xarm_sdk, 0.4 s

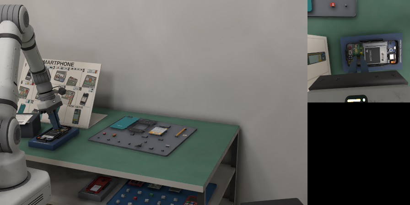R 510 117 847, 1 -26 -97, -100 -5 0, 9. Base. Camera -952 -996 1539, 87 39 -31, 41 -91 -1
arm.set_servo_cartesian([510.3, 117.4, 846.6, 179.9, -14.9, -87.0])
arm.set_gripper_position(70)
base.move(0.0, 0.0, 0.0)

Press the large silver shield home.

arm.set_servo_cartesian([510.5, 117.0, 856.0, 179.8, -15.0, -87.2])
arm.set_gripper_position(74)
base.move(0.1, 0.0, 0.0)
